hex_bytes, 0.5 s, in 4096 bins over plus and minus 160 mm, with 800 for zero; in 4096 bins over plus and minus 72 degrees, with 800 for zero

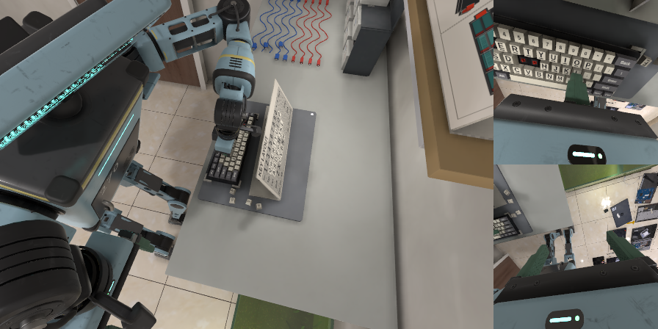R -189 435 17, 0 100 0, -24 0 -97, 110. L -79 722 435, -12 99 3, -23 0 -97, 0. Base. Camera 770, -1 88 47, 100 1 0

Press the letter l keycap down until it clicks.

8008008008008008000007DA84C70881480887EFFF800800800
